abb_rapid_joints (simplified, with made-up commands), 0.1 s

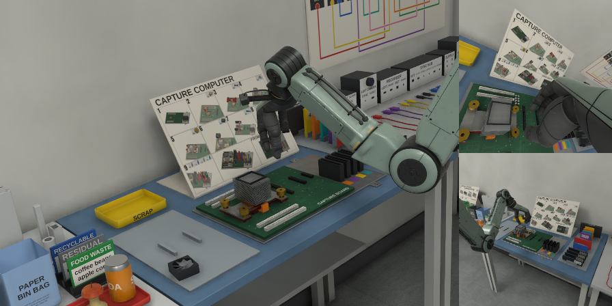R joints -17 20 109 -28 -101 33, 641 87 966, 0 -3 -100, 88 -48 2, 32, tips 19 31 149, 31 82 150, 8 82 150, -13 48 79. Torso joints 658. Base. Camera -389 1007 1493, 74 -56 -36, -63 -76 -11
MoveAbsJ [-17.1,20.5,109.3,-27.8,-100.9,33.0], v10, fine, tool0;
g_MoveTo 32.1;
Set_thumb [19.4,30.6,148.9];
Set_index [30.8,81.7,149.9];
Set_middle [7.9,81.9,149.5];
Set_ring [-13.3,48.3,79.3];
Set_torso [658.1];
Set_base [0.0,0.0,0.0];

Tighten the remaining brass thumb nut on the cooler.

MoveAbsJ [-17.8,21.1,109.2,-25.7,-98.8,26.3], v150, fine, tool0;
g_MoveTo 32.0;
Set_thumb [19.6,30.6,148.9];
Set_index [30.8,82.3,149.9];
Set_middle [7.6,81.3,149.5];
Set_ring [-13.3,48.3,79.4];
